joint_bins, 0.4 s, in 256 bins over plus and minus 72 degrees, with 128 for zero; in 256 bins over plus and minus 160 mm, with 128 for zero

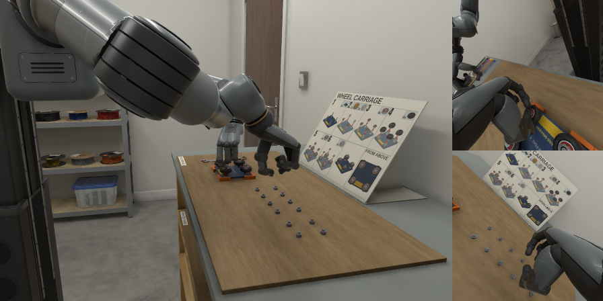R joints 38 60 -69 124 20 -63 73, 509 -109 999, 0 0 -100, 98 19 0, 8, tips 17 29 108, 25 64 109, 6 43 75, -13 40 66. L joints 39 65 -59 110 102 -62 -72, 437 158 949, 1 0 -100, 36 93 1, 1, tips 17 -33 107, 25 -56 109, 6 -45 64, -13 -42 57. Torso joints 809. Base. Camera 243 -835 1243, 19 95 -23, 98 -19 0

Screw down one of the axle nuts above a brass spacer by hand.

128 128 128 128 128 128 128 23 128 128 128 128 128 128 128 128 128 128 128 128 141 110 121 112 129 89 80 0 127 134 130 129 123 131 128 128 128 128 128 128 128 128 128 128
